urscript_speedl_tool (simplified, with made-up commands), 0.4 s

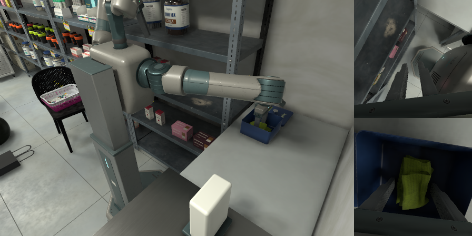R 438 796 972, 0 100 0, -67 0 -74, 85. L -168 289 1146, 26 97 -2, -5 0 -100, 25. Base. Camera 819, -3 59 81, 100 5 0

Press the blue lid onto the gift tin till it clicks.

right: speedl(in_tool([0.000, -0.001, -0.014, 0.00, 0.00, 0.00]), a=5)
right: rq_move(85)
left: speedl(in_tool([0.000, 0.000, 0.000, 0.00, 0.00, 0.00]), a=5)
left: rq_move(206)
set_base([0.000, 0.000, 0.000])
